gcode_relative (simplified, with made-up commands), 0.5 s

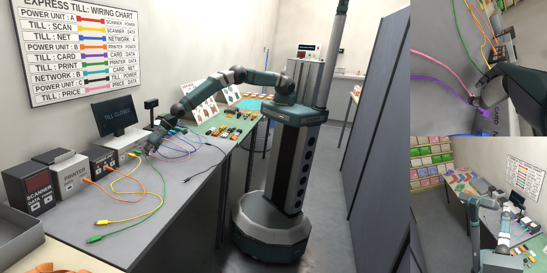R 844 -31 827, 18 -36 -92, 90 44 0, 16, tips 15 25 125, 15 69 126, 6 44 74. Base. Camera 1170 1051 1343, -46 -81 -36, -88 48 5

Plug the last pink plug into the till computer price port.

G91 G1 X1.9 Y-9.0 Z-1.6 A-0.5 B-0.3 C-0.1 S14.4
M100 (thumb) -0.2 1.2 -0.1
